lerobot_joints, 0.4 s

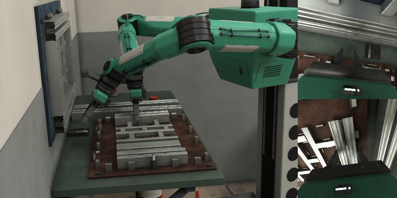R joints 95 44 -116 118 83 -69 93, 483 -188 33, -1 0 -100, -31 -95 0, 56. L joints 99 9 -117 81 -113 48 -110, 736 -53 100, 56 -18 -81, -31 -95 0, 28. Torso joints 610. Base. Camera 1105 1434 563, -37 -89 -26, -92 40 -4
{"right_j1.pos": 95.0, "right_j2.pos": 43.9, "right_j3.pos": -115.6, "right_j4.pos": 118.1, "right_j5.pos": 82.7, "right_j6.pos": -68.9, "right_j7.pos": 92.7, "right_grip.pos": 50, "left_j1.pos": 99.1, "left_j2.pos": 8.6, "left_j3.pos": -117.3, "left_j4.pos": 80.8, "left_j5.pos": -113.1, "left_j6.pos": 47.6, "left_j7.pos": -109.8, "left_grip.pos": 25, "t1.pos": 609.9, "forward.pos": 0.0, "left.pos": 0.0, "turn_left.pos": 0.0}

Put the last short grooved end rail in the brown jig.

{"right_j1.pos": 94.8, "right_j2.pos": 43.9, "right_j3.pos": -115.6, "right_j4.pos": 118.1, "right_j5.pos": 82.2, "right_j6.pos": -68.7, "right_j7.pos": 92.8, "right_grip.pos": 41, "left_j1.pos": 99.1, "left_j2.pos": 8.6, "left_j3.pos": -117.3, "left_j4.pos": 80.8, "left_j5.pos": -113.1, "left_j6.pos": 47.6, "left_j7.pos": -109.8, "left_grip.pos": 25, "t1.pos": 609.9, "forward.pos": 0.2, "left.pos": 0.0, "turn_left.pos": 0.0}
